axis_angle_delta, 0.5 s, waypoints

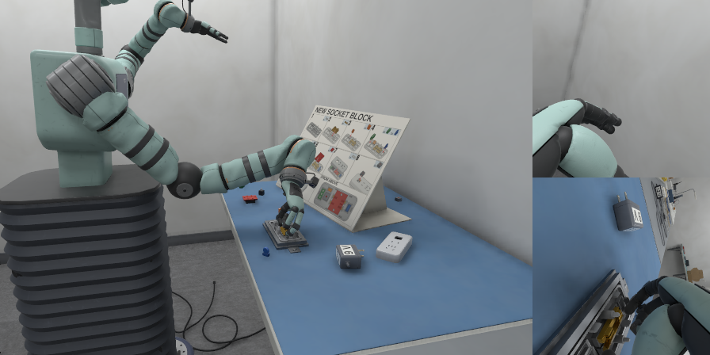R 456 -308 16, -44 -1 -90, 1 -100 0, 29, tips 13 11 91, 13 68 91, 6 36 62. L 404 356 498, 84 -33 -42, -34 -94 7, 81, tips 13 10 103, 18 -89 104, 3 -89 105. Base. Camera 248 -1066 373, 21 94 -28, 98 -22 -1

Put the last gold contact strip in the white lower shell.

right position: 0.1 0.0 0.0; rotation: 0.31 -0.95 -0.08 0.1; gripper: 2.1; thumb: 0.0 0.6 0.0; index: 0.0 -0.5 0.0; middle: 0.0 0.1 0.0
left position: 0.0 0.0 0.0; rotation: 0.05 1.00 0.02 0.1
base: 0.0 0.0 0.0
